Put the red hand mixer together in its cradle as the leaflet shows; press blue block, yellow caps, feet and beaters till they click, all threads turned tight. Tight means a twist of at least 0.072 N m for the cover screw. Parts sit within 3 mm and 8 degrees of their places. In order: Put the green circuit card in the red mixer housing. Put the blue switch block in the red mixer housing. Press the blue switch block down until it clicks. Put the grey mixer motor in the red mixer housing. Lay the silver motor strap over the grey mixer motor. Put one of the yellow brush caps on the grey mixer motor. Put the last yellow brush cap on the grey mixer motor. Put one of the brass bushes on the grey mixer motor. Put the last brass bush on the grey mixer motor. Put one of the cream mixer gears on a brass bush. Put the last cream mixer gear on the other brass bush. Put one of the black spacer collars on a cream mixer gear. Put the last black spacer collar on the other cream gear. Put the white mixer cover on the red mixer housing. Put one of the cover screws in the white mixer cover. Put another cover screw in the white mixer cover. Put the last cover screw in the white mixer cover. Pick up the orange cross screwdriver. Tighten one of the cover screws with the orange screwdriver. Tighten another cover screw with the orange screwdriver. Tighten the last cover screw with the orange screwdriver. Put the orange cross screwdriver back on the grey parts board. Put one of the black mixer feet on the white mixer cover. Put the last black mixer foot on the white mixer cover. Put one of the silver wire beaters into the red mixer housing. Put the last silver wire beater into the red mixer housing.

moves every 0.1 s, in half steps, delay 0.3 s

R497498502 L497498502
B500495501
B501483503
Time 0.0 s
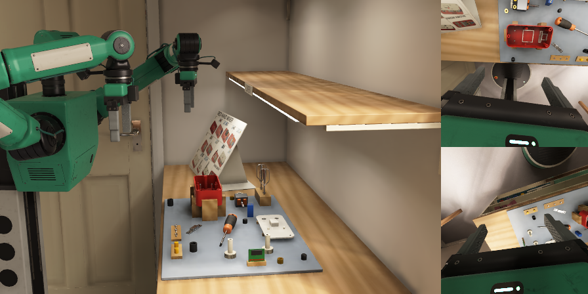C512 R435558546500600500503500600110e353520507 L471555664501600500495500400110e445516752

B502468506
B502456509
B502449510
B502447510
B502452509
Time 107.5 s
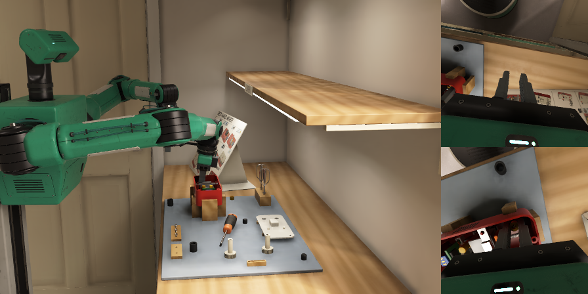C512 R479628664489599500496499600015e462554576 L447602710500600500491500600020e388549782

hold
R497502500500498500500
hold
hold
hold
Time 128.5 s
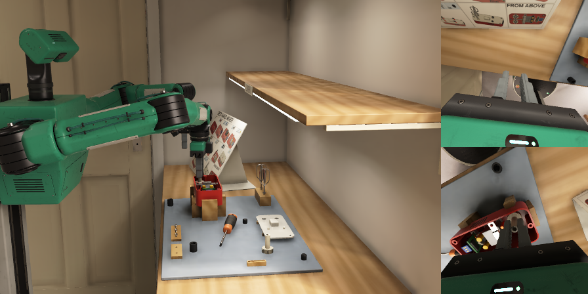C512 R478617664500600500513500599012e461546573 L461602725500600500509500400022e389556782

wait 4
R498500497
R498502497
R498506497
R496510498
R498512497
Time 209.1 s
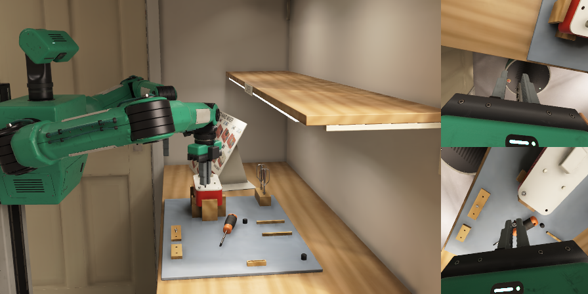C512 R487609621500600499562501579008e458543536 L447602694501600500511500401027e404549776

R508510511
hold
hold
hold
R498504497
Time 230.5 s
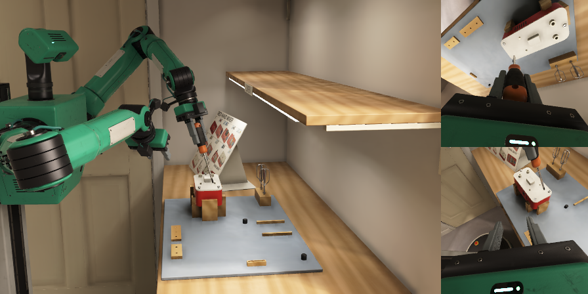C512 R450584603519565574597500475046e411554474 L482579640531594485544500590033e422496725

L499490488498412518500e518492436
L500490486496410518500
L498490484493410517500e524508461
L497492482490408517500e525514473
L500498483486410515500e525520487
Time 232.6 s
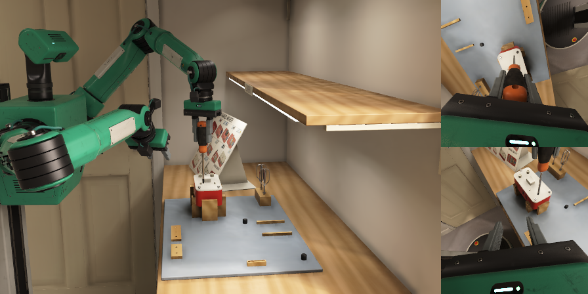C512 R451584603519565574597501475046e412554474 L483577631500600500409500541033e430494703

L490500500
L488502501
L487502499
L487504499
L489506498
L493506500
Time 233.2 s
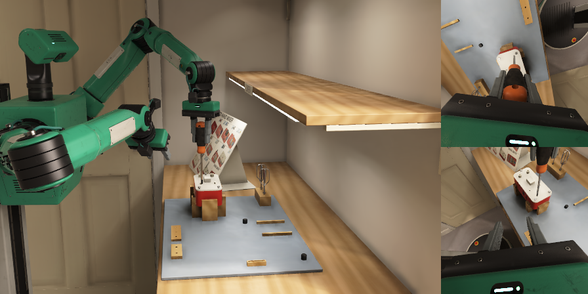C512 R450584603519565574597501475046e412554474 L481577631500600500409500541033e429494703

L496508501
L497508500
L498508501
L498498501
hold
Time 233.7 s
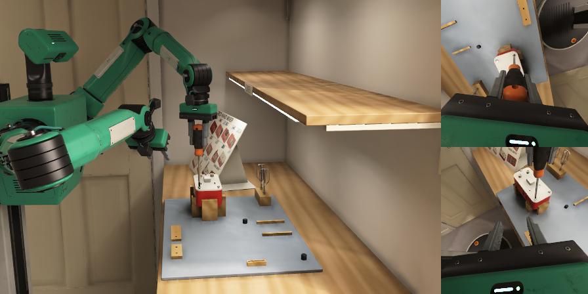C512 R450584603519565574597501475046e412554474 L480579630500600500409500541033e429494702

hold
hold
L497498502
hold
L498500501500528500500
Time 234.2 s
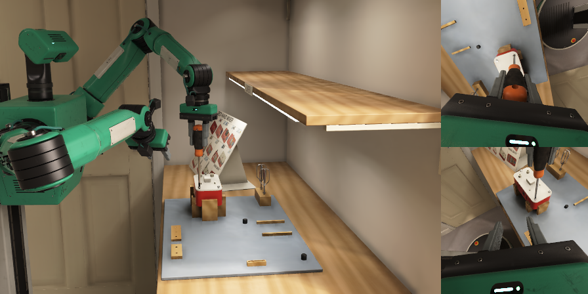C512 R451584603519565574597501475046e412554474 L480579630500600501409500541033e429494702

L498504501498574501500
L498504501498608501500
L498504501497618502500
L497504502497620502500e534548530
L496506501497620502500
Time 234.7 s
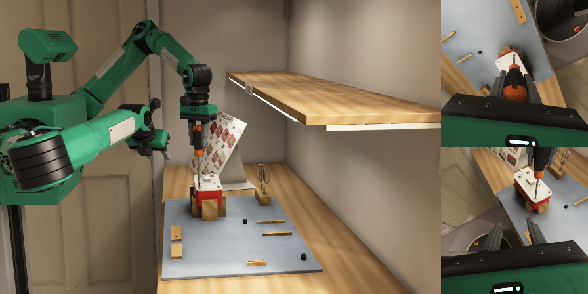C512 R450584603519565574597500474046e412554474 L480579630501600501429500570033e433499706

L496506501498620501500
L496504501500620503500e531548520
L497504502500592503500
L497504502500544503500
L495502503498512501500
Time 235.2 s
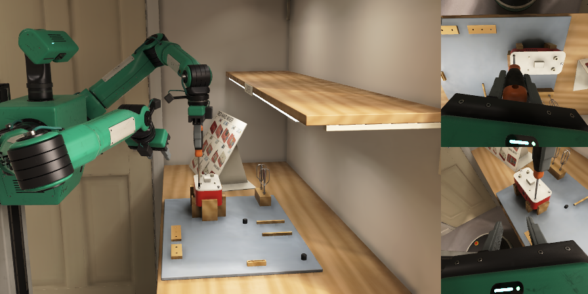C512 R450584603519565574597500474046e411554474 L480580630501600501533499595033e441510713

hold
hold
L498502501500550503500
L500502500500598503500e522536504
L501502502500616503500
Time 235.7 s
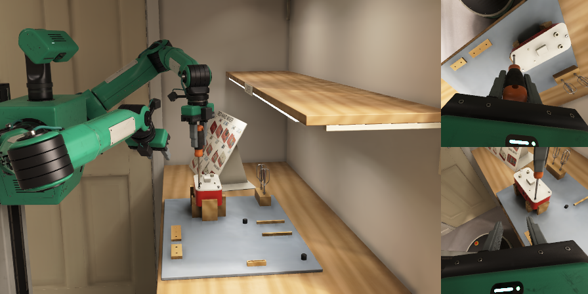C512 R450584603519565574597500475046e411554474 L480580630502600500560499580033e442512714

L498502501498620501500
L498502501498620501500e520540508
L498502501500620500500
L498502501500620500500
L498502501500620500500e517538503
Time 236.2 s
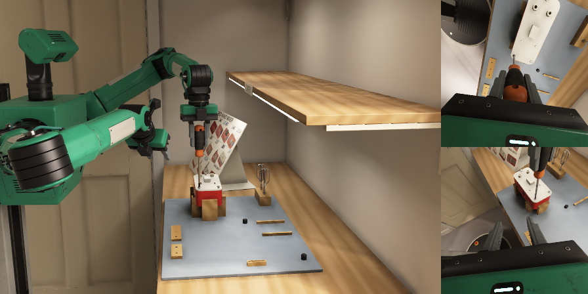C512 R450584603519565574597501474046e411554474 L480580629500600500600500501033e447522716

L500502503498620501500
L498502501497620500500e512532503
L498502501499618498500
L498502501499620498500
L498502501499622498500e512530499
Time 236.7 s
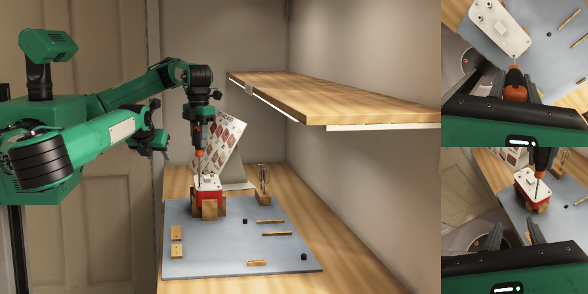C512 R450584603519565574597500475046e411554474 L480580629500600500545500411033e451531717

L498502501497612500500
L497502502499570498500
L498502501499526498500
hold
hold
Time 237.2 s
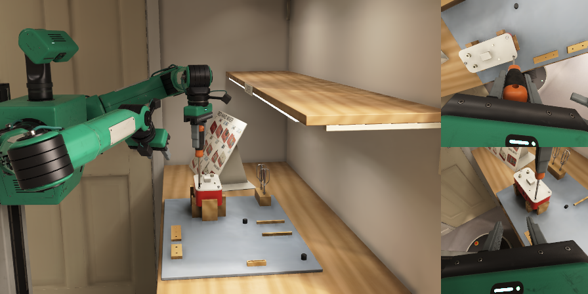C512 R450584603519565574597500475046e412554474 L480580629500600500445500417033e454537717

L498496501499490498500
L497490502499474498500
L497490502499436498500e493480500
L500494503500402500500e492474499
L500496503500386500500
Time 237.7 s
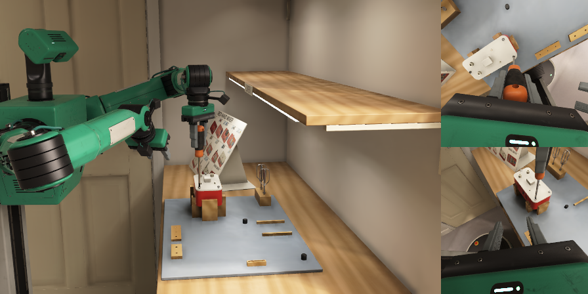C512 R451584603519565574597501475046e411554474 L480579629500600500445500417033e453537717

L498498504500384500500
L498498504500382500500e487470499
L499498506500382500500
L498498504500384497500
L498498504500384497500e487470495
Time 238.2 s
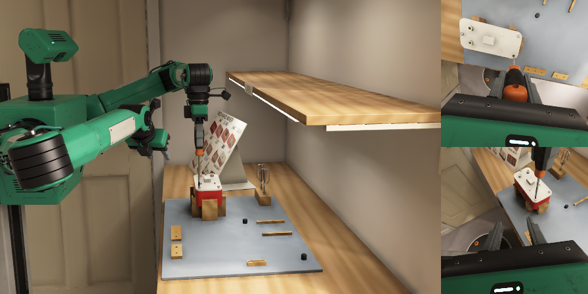C512 R451584603519565574597501475046e411554474 L480579629500600500535500406033e451529717

L498498504500384500500
L498496504500382500500e485468493
L498498504500382500500
L495498503499384498500e483464490
L495498503500384497500
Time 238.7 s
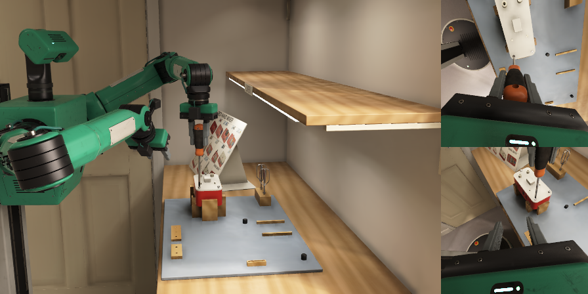C512 R451584603519565574597501475046e411554474 L480579630500600500600500499033e446521717

L495496503502382499500
L494498502500382500500e480464482
L497498502500382500500
L497496502500382500500
L496498501502382499500e474458474
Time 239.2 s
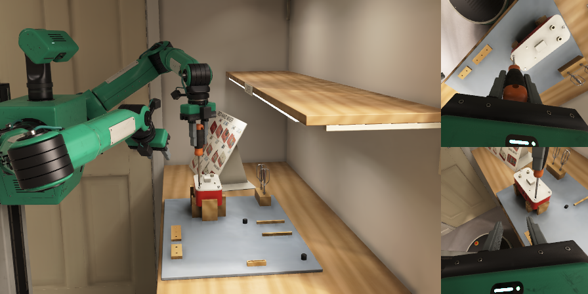C512 R450584603519565574597501475046e411554474 L480579630500600500546500589033e441510714

L496498501502384499500
L496496501502382499500
L498498501500382500500e470460465
L498498501499390498500
L498502501500434497500
